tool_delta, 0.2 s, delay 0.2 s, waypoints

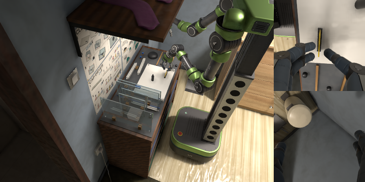R 291 1187 1804, 3 84 54, -62 -41 67, 126, tips 0 -75 146, 12 74 147, -12 74 147. L 241 1198 1258, 4 100 0, -92 3 40, 16, tips 0 17 146, 12 -16 147, -12 -16 147. Base. Camera 2105, 0 76 65, 100 0 0

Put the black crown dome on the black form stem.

R501500499501501499500 L499499493500502500499t500500500i500500500m500500500 B500500500
